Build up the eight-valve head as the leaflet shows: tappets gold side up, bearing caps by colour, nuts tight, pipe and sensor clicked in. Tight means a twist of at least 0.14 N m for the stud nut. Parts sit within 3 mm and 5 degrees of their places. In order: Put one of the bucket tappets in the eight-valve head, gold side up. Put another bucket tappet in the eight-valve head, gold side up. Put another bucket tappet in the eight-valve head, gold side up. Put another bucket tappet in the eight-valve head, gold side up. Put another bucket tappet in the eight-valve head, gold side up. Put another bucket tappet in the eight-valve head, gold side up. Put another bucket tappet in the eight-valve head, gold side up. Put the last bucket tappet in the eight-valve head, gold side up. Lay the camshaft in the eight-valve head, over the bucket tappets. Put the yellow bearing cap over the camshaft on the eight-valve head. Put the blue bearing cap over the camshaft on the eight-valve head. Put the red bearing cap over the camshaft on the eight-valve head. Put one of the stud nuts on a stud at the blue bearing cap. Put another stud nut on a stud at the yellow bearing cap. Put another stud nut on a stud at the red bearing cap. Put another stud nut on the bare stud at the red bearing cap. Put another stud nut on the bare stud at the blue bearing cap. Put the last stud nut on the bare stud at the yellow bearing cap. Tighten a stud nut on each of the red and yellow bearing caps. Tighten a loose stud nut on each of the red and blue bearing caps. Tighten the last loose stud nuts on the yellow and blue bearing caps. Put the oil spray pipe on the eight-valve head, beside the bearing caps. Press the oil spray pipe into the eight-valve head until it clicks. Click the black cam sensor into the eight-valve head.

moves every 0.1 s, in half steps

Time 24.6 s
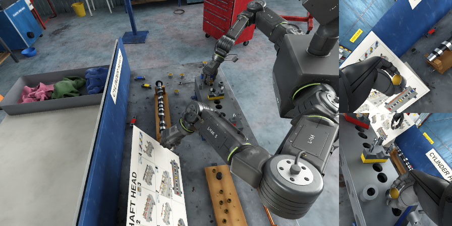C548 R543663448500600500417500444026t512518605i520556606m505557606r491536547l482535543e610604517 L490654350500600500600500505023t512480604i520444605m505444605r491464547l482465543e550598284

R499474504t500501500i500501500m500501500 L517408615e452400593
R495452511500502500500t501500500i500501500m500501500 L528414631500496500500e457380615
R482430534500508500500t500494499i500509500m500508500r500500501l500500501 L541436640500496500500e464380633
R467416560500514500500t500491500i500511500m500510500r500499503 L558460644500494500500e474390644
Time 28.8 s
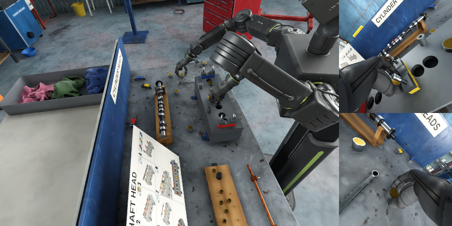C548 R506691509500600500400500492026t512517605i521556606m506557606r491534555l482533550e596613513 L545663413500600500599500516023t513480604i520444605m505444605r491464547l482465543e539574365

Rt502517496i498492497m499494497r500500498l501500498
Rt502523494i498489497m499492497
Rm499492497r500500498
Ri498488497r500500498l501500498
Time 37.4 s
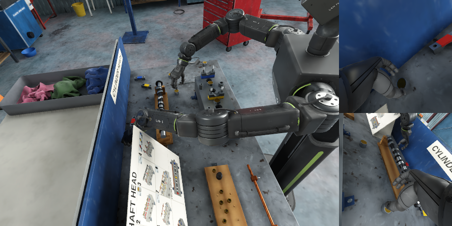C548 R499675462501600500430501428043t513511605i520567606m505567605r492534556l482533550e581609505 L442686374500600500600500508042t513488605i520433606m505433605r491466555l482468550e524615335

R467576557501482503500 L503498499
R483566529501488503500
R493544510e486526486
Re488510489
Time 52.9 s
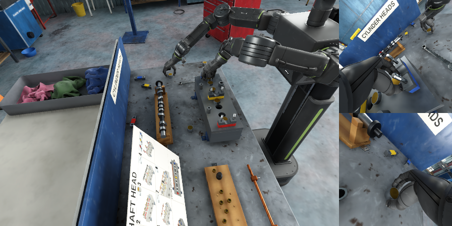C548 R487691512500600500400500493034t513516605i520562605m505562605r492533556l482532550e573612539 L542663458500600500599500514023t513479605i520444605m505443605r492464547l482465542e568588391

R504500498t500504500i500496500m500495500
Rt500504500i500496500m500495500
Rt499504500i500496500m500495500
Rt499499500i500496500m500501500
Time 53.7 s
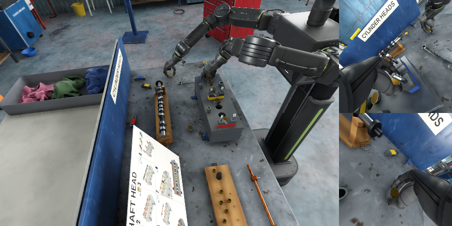C548 R487691512500600500400500493025t513519605i520556606m505557605r492533555l482533549e573613539 L542663458500600500599500514023t512479604i520444605m505442605r492464547l482465542e567588391

Rt501512497i499496498r500500497 L502496497t501501500m500499500
Rt501513497i499495498m500493498l500500498 L502494497t501501500i500498500m500498500
R502486497t501514496i499494498r500500498 L502482497t500501500i500498500e504486501
R506464494m500492498r500500498l500500498 L501464498t500502500i500497500m500497500e513464502
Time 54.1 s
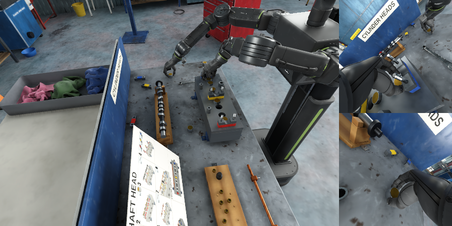C548 R487691512500600500400500493024t513520604i520556605m505558605r492533552l482533547e573612539 L542662457500600500599500514028t513482605i520442606m505440606r492464547l482465542e568588391

R517442478r500500498l500500498 L498444492500506500500t500505500i500494500m500495500r500500501l500500501e523438494
R534426453r500500498 L494428479500516500500t500507500i500492500m500493500l500501503e527434470
R551416424500502500500t501515497m499491497r500500498l500501498 L485434458500534500500r500500504l501503503e524448432
R567410400t501517495i499493498m499490496r500500498 L473454436500552500500r500501503l500501503e519476392
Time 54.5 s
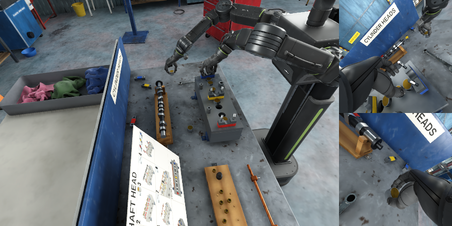C548 R491681506500600500400500493024t513520604i520556605m505558606r492533550l482534545e575607542 L541653455500600500600500507041t513488605i520434606m505434606r492465548l482466545e572578387

R577408385t501519495i499492498r500501498 L462478417500568500500r500501506l501502503e517502367
R580408380501502498500m500489496l500501499 L455496405500578500500e520520355
R583406380 L454506400500584500500r500501504l501501502e527528359
R583406380500502500500i499492498r500501499 L454510400500586500500r500500502
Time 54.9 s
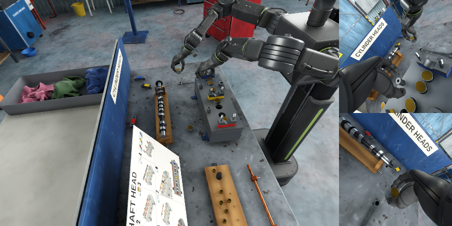C548 R503666488500600500400500494023t513521604i520556605m505557605r492534548l482535543e576599542 L534651441501600500594499467043t513489605i520433606m505433606r492466554l482468548e575579365

R584406378500502500500 L454510397502586501500l500500501
R584406378500504500500e480442451 L452512398502586501500
R585410376e476438438 L449518396502586504500l500500501
R587418373e475434426 L448526398502586504500
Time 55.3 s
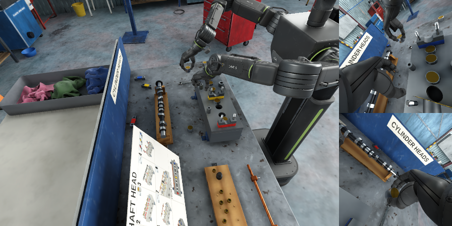C548 R516651469499600500400499496023t513521604i520556605m505557605r492535547l482535543e574590536 L526653425502600499568498427043t513489605i520433606m505433606r492466555l482468549e580588347

R589438370499502497500t501519494r499501499e476424407 L448542398502588504500l500499501
R593466365e474422384 L451560400501590503500
R596500364501504498500e475430365 L455580402502590501500
R594532366e477440347 L456598403502588501500
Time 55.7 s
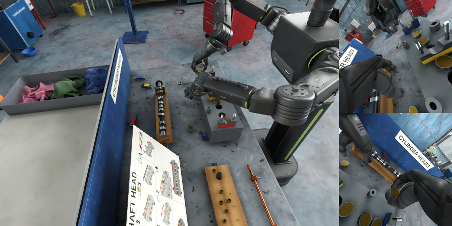C548 R530644447500600500400500497023t513521604i520556605m505557605r491536547l482535543e570577519 L517661409501600499527499404043t513489605i520433606m505433606r492466555l482467550e579605342

R586552379e480464350 L461608414503578502500
R574558396498502499500e481490367 L467606427503566502500
R556560424498502499500 L478594449501548503500
R536556454 L489578473499530502500
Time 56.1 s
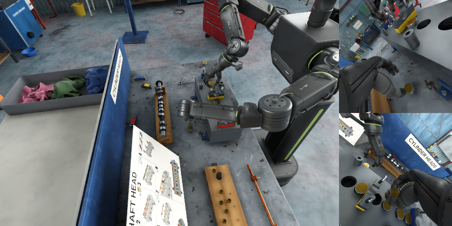C548 R542653429500600501400500499023t513521604i520556605m505557605r491536547l482535543e567574497 L511678396501600501489501401043t513489605i520433606m505433606r492466555l482467550e574620350

R521544480 L498556489
R509526494t501516496i499493498m500490496 L501532498
R506512499t500513497i499495499m500492497
hold
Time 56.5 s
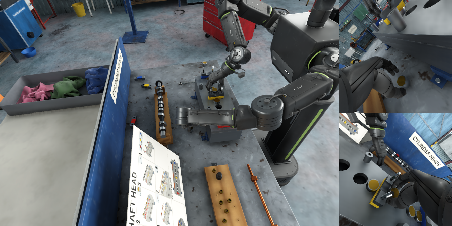C548 R544659426500600500400500499023t513520605i520556605m505557605r491536547l482535543e565577492 L511686394501600500482501402043t513489605i520433606m505433606r492466555l482467550e573624354

hold
hold
hold
hold
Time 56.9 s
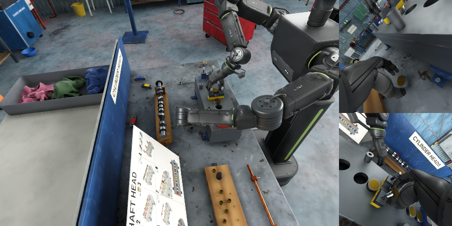C548 R544659426500600500400500499024t513520605i519556605m505557605r491536547l482535543e565577492 L511686394500600500482500402043t513489605i520433606m505433606r492466555l482467550e573624354

R502498504 L502496504
R501500506
hold
L502498504
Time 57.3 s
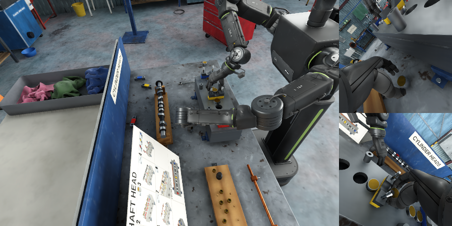C548 R544659426500600500400500499024t513520605i519556605m505557605r491536547l482535543e565577493 L511686394500600500482500402043t513489605i520433606m505433606r492466555l482467550e573624354

hold
L503498502
hold
hold
R502504501 L504506501
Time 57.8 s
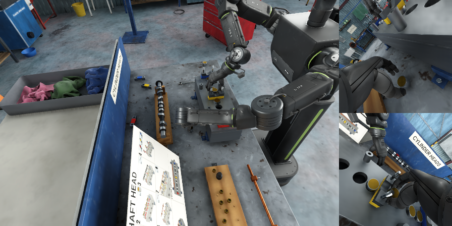C548 R544659427500600500400500499024t513520605i519556605m505557605r491536547l482535543e565577493 L511686394500600500482500402043t513489605i520433606m505433606r492466555l482467550e573624354

R503512499 L506514502e494504508
R504518501 L506522502
R503520502 L506524502t500497500i500503500m500503500
R502514501 L506518502t500495500i500505500m500506500
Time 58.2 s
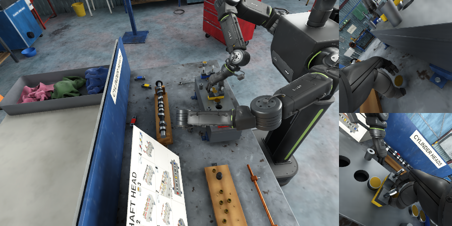C548 R544662427500600500400500499024t513520605i519556605m505557605r491536547l482535543e564579492 L511689395500600500482500402041t513488605i520434606m505434606r492466555l482467550e573625354

L506512502t500495500i500505500
Lt500495500i500506500m500506500
R503500502 L503502502t500495500i500506500m500506500
Lt500495500i500506500m500506500
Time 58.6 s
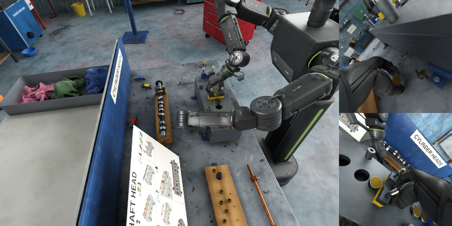C548 R544663426500600500400500499024t513520605i519556605m505557605r491536547l482535543e564579492 L511690395500600500482500402027t513482605i520442606m505442606r492466555l482467550e573625354

L502500501t500495500i500506500m500506500
Lt500500499i500507499m500501499
R502498501 Lt500495499i499503499m500503499
Lt500487497i499505498m500506497r500500499l500500499
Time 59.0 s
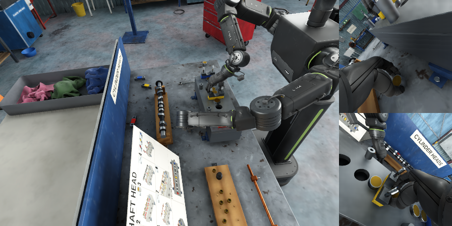C548 R544663427500600500400500499024t513520605i519556605m505557605r491536547l482535543e564579492 L511691395500600500482500402025t513482605i520445606m505444606r492466555l482467550e573626355

Lt501482496i499505498m500508497r500500497l501500498
Rt501508498i500497499m500495498 L503488502i499506498
Rt500501500i500499500m500499500 L503466502l501500498
R502496501t500499500i500501500m500501500 L503430502i499507498r500500498l500500498
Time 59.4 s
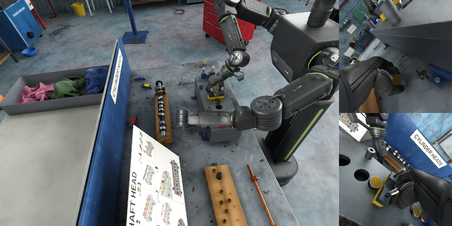C548 R544663426500600500400500499026t513519605i520557605m505558606r491536547l482535543e564579492 L511688394500600500482500402023t513481605i520445605m506444605r492466552l483467548e573625354

R503494502t500499500i500502500m500502500 L503392502r500500498l500500498e504444479
R502484504i500501500m500501500 L504360501501498503500t502482495m499508497r500500498l500500498e507428471
R503468509t500499500i500501500m500501500 L509342501500494500500t502480495i498508498m499509497r500500498l500500498e511420469
R504448527t500494500i500506500m500506500r500500501l500500501 L522346500500482500500t502479494i498509497m499510496r499500498e524420456
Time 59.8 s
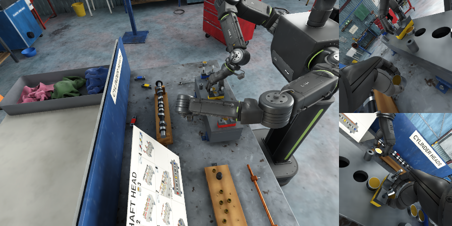C548 R544660427500600500400500499028t513518605i520558605m505560606r491536547l482535543e564578492 L512667394500600500484500401023t513480605i520445605m505444605r492466550l482467545e574614349

R504434555t500493500i500509500m500508500r500499503l500498502 L542364499500460500500r499500498l500499498
R506424588500498500500l501498505e540452602 L563394496500438500500r500499498
R507418615r500499505l500499503e556454632 L577428496500422500500
R505418636502498501500l500500502e569464652 L587456496501414498500
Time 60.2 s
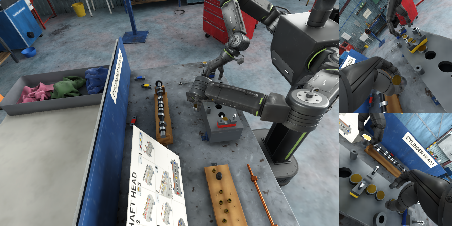C548 R545648441500600500400500498042t513512605i520567605m505567606r491534551l481533547e570571507 L521650393499600498518498402023t513480605i520445605m505444605r492465548l482466543e585603336

R500428647502498501500r500500503l500500501e579486663 L589476497503412499500
R494444657500496500500l501500501e588510667 L589488497503412499500r499499499l500499499
R486464661r500500502l501500501e593534663 L589494500504412501500
R478480666l501500501e599558655 L587498500506412499500
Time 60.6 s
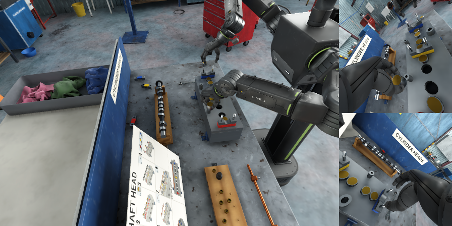C548 R543639466500600499400500497043t513511605i520567605m505567606r491534554l482533548e583570534 L534649392499600498563499422023t513480605i520445605m505444605r491464547l482465543e600596324

R474492665501498498500l500500501e597584642 L584504501506416499500
R471498666503498499500r500500501l500500501e598606630 L572516500504426501500
R468500666503496499500l500500501e597620613 L553530500503444499500
R468508666e596622593 L534542499502462501500
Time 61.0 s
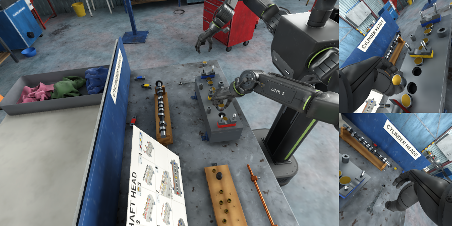C548 R539638488500600499400500495043t513511605i520567605m505567606r491534555l482533549e599585556 L545651392500600500586500449023t513480605i520445605m505444605r491464547l482465543e608594320

R474518665e595620573 L517550499
R487540660502498501500 L510546499
R504566649
R523592631 L504514501
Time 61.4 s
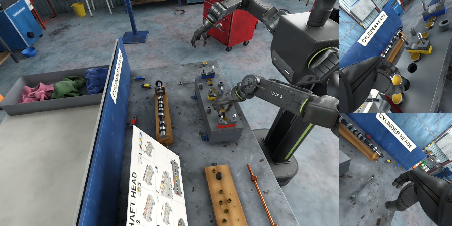C548 R535645517500600499400500493043t513511605i520567605m505567606r491534555l482533550e615605567 L547658392500600500590501457023t513480605i520445605m505444605r491464547l482465543e608597320

R541614612503498499500
R550628594e597570510
R555634583e594552503
R555632573e580532498
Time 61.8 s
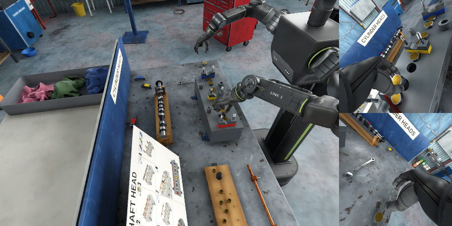C548 R543666532500600500400500492043t513511605i520567605m505567606r491534555l482533550e631618569 L547659392500600500590500457023t513480605i520445605m505444605r491464547l482465543e607597320

R550620562e562512498
R541604547e539494499 L501498498
R526586529500500500500e509484501
R516564513e496484502
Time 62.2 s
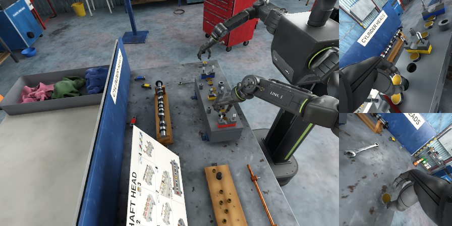C548 R548682540500600500400500492043t513511605i520567605m505567606r491534555l482533550e639619569 L547659392500600500590500457023t513480605i520445605m505444605r491464547l482465543e607597320

R507536504
hold
R503504499
hold
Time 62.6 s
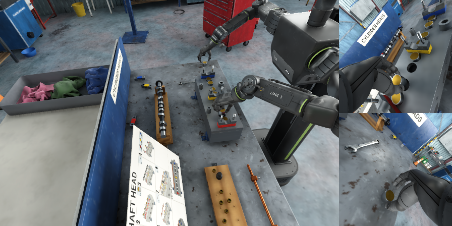C548 R549686540500600500400500492043t513511605i520567605m505567606r491534555l482533550e638618569 L547659392500600500590500457023t513480605i520445605m505444605r491464547l482465543e607597320

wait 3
R501498498 L502500497
R501498496
L502500497t500480494
hold
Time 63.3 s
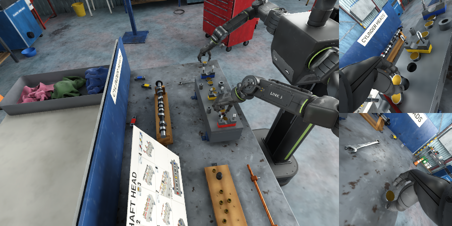C548 R549686540500600500400500492043t513511605i520567605m505567606r491534555l482533550e638617569 L547659392500600500590500457023t513480605i520445605m505444605r491464547l482465543e607597320

hold
hold
R503506502 L504500501501500498500
R507516504500498500500 L506502499
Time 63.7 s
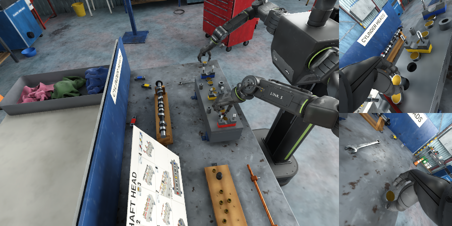C548 R549686540500600500400500492043t513511605i520567605m505567606r491534555l482533550e637617569 L547659392500600500590500457023t512480604i520445605m505444605r491464547l482465543e607597319

R507524504 L506504499
R506524502t500503500i500497500m500497500 L504506501
R503518499t500505500i500495500m500494500 L503510499
Rt500505500i500495500 L503514499
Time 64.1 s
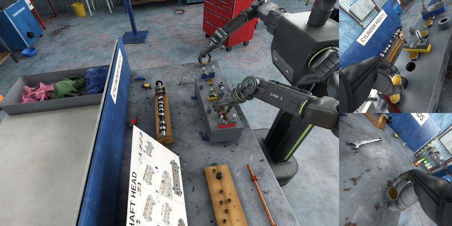C548 R549690540500600500400500491038t513513605i520564605m505565606r491534555l482533550e637617569 L547660392500600501590500457023t512480604i520445605m505444605r491464547l482465543e607598319

R501506498t500505500i500495500m500494500 L503516499t502480494
Rt500504500i500495500m500494500 L503516499
Rt500505500i500495500m500494500e492492502
R500500500t500505500i500495500m500494500 L501508498
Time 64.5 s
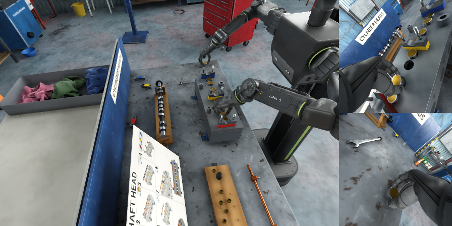C548 R549691540500600500400500491027t513518605i520558605m505558606r491534555l482533550e636617569 L547663392500600500590500457023t512480604i520446605m505444605r491464547l482465543e607599320

Rt500500499i500495500m500499499
R503500499t500502499i500499500m500498499
Rt500510498i500497499m500495498
Rt501519496i499495498m500492497r500500498l501500498
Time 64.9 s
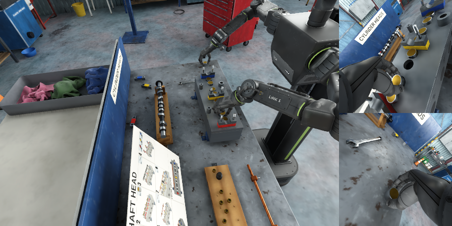C548 R549691540500600500400500491026t513518604i520556605m506557605r491534555l482533550e635616569 L547663392500600501590500457023t512480604i520445605m505444605r491464547l482465543e607599319

R503486499t501517496 Lt501489498i499505499m500505499
R503462499r500500498 L501496498t500499500i500501500m500501500
R499424494i499494498m499491497r500500498l501500498 Lt500501500i500499500m500499500
R493386486r500500498 L503494499t500501500i500498500m500498500
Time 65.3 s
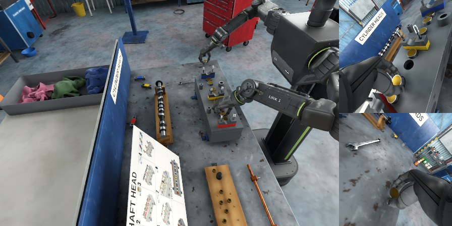C548 R549686540500600500400500492024t513520604i520556605m506557605r491534553l482533547e638616569 L547663392500600500590500457026t512482605i520445605m505443606r491464547l482465543e607599319

R481362468500498500500i499493498r500500498l500500498 L503486499t500501500i500498500
R465354445500496500500t501517495i499492498m500490496r500500498l500500498 L503472499t500502500i500497500m500497500
R450358423500494500500t501519495m500489496r500500498 L502452489t500505500i500493500m500494500r500500502l500501503
R441366408500494500500t502520494i499491498r500500498l500500498 L503430471t500504500r500501503
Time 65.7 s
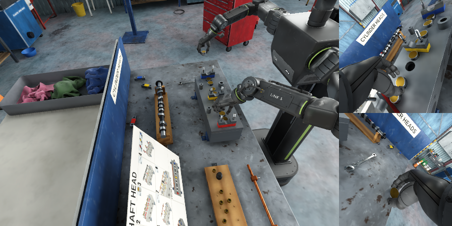C548 R544664533500600500400500490023t513520604i520556605m505557605r492534550l482533545e634614569 L547659392500600500590500457032t512484605i520440605m505439606r491464547l482465543e608598319

R442376392500492500500r500501498l500501498 L504414455t501502500r500501506l500502505
R450386377500492500500r500501498 L507408442r500501505l500501502
R467404362500492500500e377452471 L507416442r500500503
R486424349499492502500 L507432450498500499500r500500502l501500501
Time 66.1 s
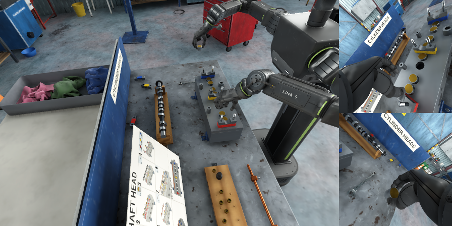C548 R535645514501600500401501486023t513520604i520556605m506557605r492535548l482534543e615609567 L548646384500600501590500457038t513486605i520436605m505436606r491466553l481467547e617597316

R507446339499492502500 L504454465l501499502
R526468335500492500500r500501499l500501500 L503474481
R540484332500492500500e389442436 Lr500500501l500500501
R546494331500490500500e392416416 Ll500500501
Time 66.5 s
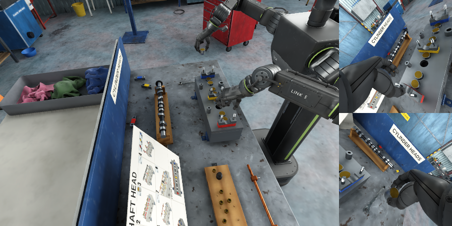C548 R537639491500600500402500482023t513520604i520556605m506557605r492535548l482535543e597601559 L548640380501600500590499457038t513486605i520436605m505436606r491466554l482466549e621597315

R544498330499490502500e398390393 Lr500501501
R540500329499490502500e404380371 Ll500500501
R534502330500492500500e408396354
R527502330498492499500e418414339
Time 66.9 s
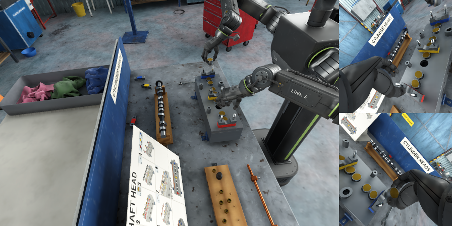C548 R543638460500600501403500477023t513520604i520556605m506557605r492536547l482535543e580583540 L548640379501600500590499457038t513486605i520436605m505436606r491466556l482467550e621597315

R519504328498490499500e431428329 Ll501501500
R515506327498490499500e442450324
R509510325498490499500e449476324
R506514326497490501500e457500330
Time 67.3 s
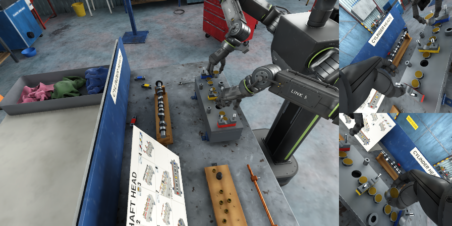C548 R546639432501600501404501472023t513520604i520556605m506557605r492536547l482535543e570573512 L548640379501600500590499457038t513486605i520436605m505436606r491467556l482467550e621597315

R502524338497490501500e467516344
R500540363497492501500
R500554399497494501500
R499568437e475558433
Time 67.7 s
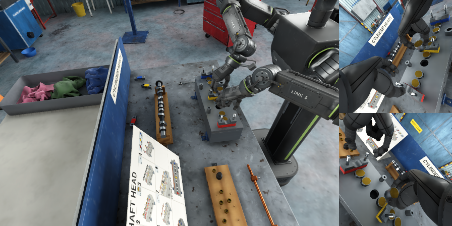C548 R546645409501600501405501468023t513520604i520556605m506557605r492536547l482535543e565577489 L548640379501600500590499457038t513486605i520436605m505436606r491467556l482468550e621597315

R501574467497496501500
R499574487
R499560497
R502536501
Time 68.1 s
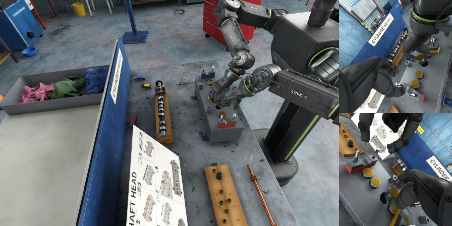C548 R546657404501600501406501466023t513520604i520556605m506557605r492536547l482535543e562585483 L548640379501600500590499457038t513486605i520436605m505436606r491467556l482468550e620597315

hold
hold
R502500501
hold
hold
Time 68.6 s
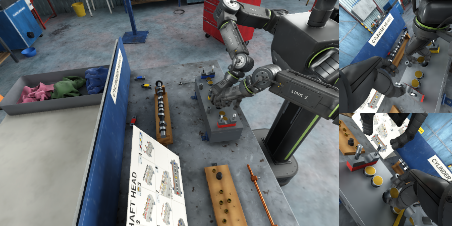C548 R546659404500600500406500466023t513520604i520556605m506557605r492536547l482535543e561586483 L548640379501600500590499457038t513486605i520436605m505436606r491467556l482468550e621597315

hold
R502498504 L502498504
R501498506
hold
L502498504
hold
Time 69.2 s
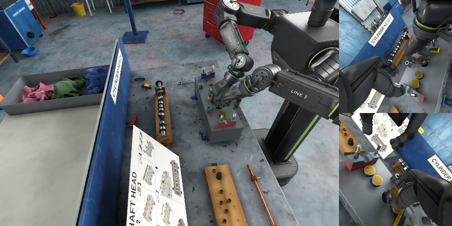C548 R545659405500600500406500466023t513520604i520556605m506557605r492536547l482535543e561587483 L548640379501600500590499457038t513486605i520436605m505436606r491467556l482468550e620597315

hold
R505502503499502502500
R507504504
R507510504
R505514503t501519495i498490497
